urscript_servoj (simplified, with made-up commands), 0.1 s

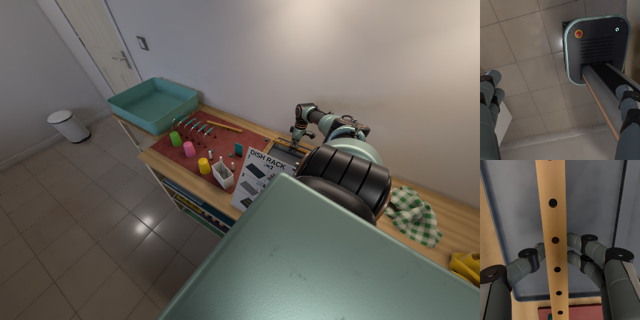R joints -5 67 45 76 -74 -142, 271 -748 919, -6 4 -100, -15 99 4, 17, tips 0 -22 145, 12 13 147, -12 13 146. L joints -50 14 133 12 -85 90, 145 259 868, -5 -4 -100, -16 -99 4, 126, tips 0 75 145, 12 -74 147, -12 -74 147. Torso joints 846. Base. Head -50 51. Camera 99 -61 1602, 40 -48 -78, -77 -64 0
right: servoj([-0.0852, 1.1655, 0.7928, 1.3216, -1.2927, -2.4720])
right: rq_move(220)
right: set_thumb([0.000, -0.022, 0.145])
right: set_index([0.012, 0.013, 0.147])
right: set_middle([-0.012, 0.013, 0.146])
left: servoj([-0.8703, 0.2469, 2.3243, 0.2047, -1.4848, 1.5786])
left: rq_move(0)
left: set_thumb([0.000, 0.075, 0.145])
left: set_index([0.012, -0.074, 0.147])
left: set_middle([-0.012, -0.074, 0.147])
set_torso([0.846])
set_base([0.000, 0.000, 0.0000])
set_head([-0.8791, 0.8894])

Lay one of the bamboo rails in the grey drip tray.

right: servoj([-0.0295, 1.1319, 0.7462, 1.2677, -1.2957, -2.4985])
right: rq_move(251)
right: set_thumb([0.000, -0.010, 0.142])
right: set_index([0.012, 0.004, 0.144])
right: set_middle([-0.012, 0.005, 0.144])
set_base([0.000, 0.000, 0.0004])
set_head([-0.8780, 0.8893])
